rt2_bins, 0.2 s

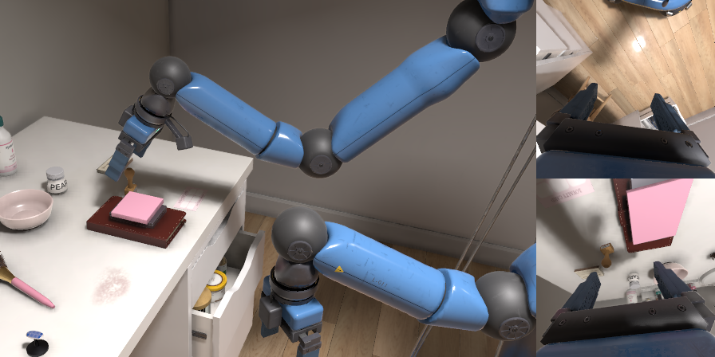R 624 -552 107, 32 -33 -89, 71 71 0, 94. L 531 -45 17, 0 0 -100, 0 100 0, 94. Camera 889 472 700, -43 -74 -51, -88 47 6

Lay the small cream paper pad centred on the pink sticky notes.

0 125 90 128 124 123 128 0 128 128 128 128 128 128 0
